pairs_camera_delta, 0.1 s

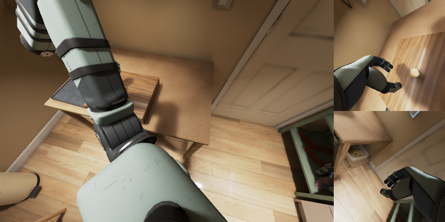R 470 207 331, 0 50 87, 7 -86 50, 15, tips 13 26 104, 18 53 105, 3 53 105, -11 53 102. L -273 -191 569, 0 49 87, -66 66 -37, 42, tips 13 -12 104, 20 -67 106, 5 -67 106, -8 -34 55. Base. Head 48 60. Camera 566, 0 -50 -86

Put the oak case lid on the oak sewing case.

R: position x=-1 y=-1 z=+0 rotation rx=+0.0 ry=+0.1 rz=+0.0 grip=+1 thumb thumb_x=+0 thumb_y=-1 thumb_z=+0 index index_x=+0 index_y=+0 index_z=-1 middle middle_x=+0 middle_y=+1 middle_z=+0 ring ring_x=+0 ring_y=+0 ring_z=+0 | L: position x=-20 y=-30 z=-9 rotation rx=+0.0 ry=+0.0 rz=-0.1 grip=+1 thumb thumb_x=+0 thumb_y=-1 thumb_z=+0 index index_x=+0 index_y=-1 index_z=+0 middle middle_x=+0 middle_y=+0 middle_z=+0 ring ring_x=+0 ring_y=+0 ring_z=-1
